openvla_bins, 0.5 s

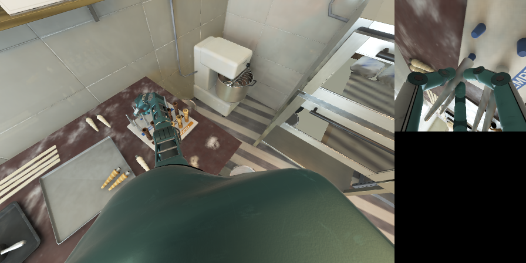R -373 -119 843, -57 44 70, 47 87 -17, 16, tips 0 -17 152, 13 7 150, -15 9 152. Base. Camera 1534, 0 -50 -86

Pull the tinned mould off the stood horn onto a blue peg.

128 135 140 128 128 128 21 128 128 128 128 128 128 127 127 128 128 128 128
